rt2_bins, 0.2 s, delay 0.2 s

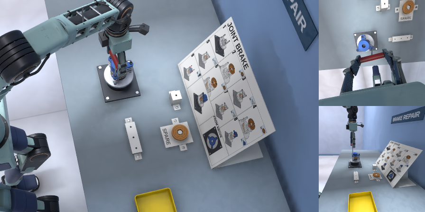R 467 137 1038, 0 1 -100, 16 -99 -1, 78. Base. Camera 278 -641 2384, 19 39 -90, 96 -25 9

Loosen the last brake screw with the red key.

0 128 128 130 128 128 128 131 128 128 128
